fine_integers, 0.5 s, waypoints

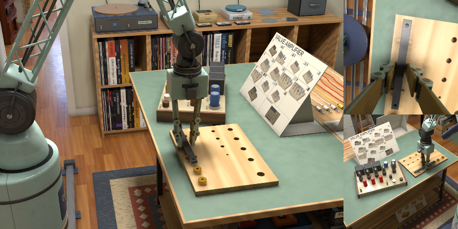R 565 5 56, -1 0 -100, 100 -1 -1, 32. Camera 233 -1270 809, 19 87 -45, 98 -22 0
56533,501,5559,-22302,-22104,123,3158

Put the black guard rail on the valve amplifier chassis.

56508,506,5113,-22313,-22111,-35,0
